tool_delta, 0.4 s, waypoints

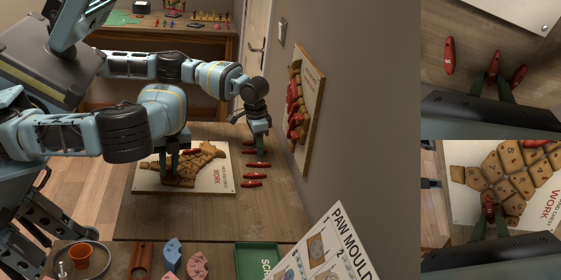R -79 644 1013, 0 100 1, 93 0 36, 20. L 197 678 1224, 17 98 2, -14 0 99, 29. Camera 695, 3 47 88, 100 -6 0

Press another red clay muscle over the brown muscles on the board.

R500500498500500500514 L500500500500500500471
